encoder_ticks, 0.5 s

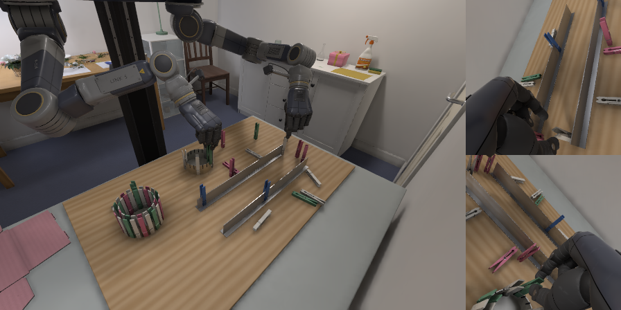R joints -3 62 -71 88 31 -79 47, 459 152 109, 4 1 -100, 83 56 3, 0, tips 18 36 124, 17 56 125, 6 45 63, -10 43 56, -22 41 51. L joints 85 71 -80 84 91 -66 -36, 478 421 108, 0 0 -100, -87 50 0, 14, tips 15 -26 125, 16 -67 125, 6 -44 74, -10 -40 66, -22 -39 60. Torso joints 601. Base. Camera 942 -14 473, -70 36 -61, 42 90 4
2009,2751,1240,3047,2398,1148,2579,0,18,36,124,17,56,125,6,45,63,-10,43,56,-22,41,51,3010,2859,1134,3009,3089,1294,1636,14,15,-26,125,16,-67,125,6,-44,74,-10,-40,66,-22,-39,60,601,0,0,2048

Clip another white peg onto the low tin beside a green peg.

2016,2714,1218,3034,2365,1185,2582,0,18,38,123,17,55,125,6,44,63,-10,43,56,-21,41,51,3010,2824,1116,2995,3065,1314,1612,1,15,-36,125,16,-59,126,6,-44,73,-10,-40,66,-21,-40,59,601,0,0,2048
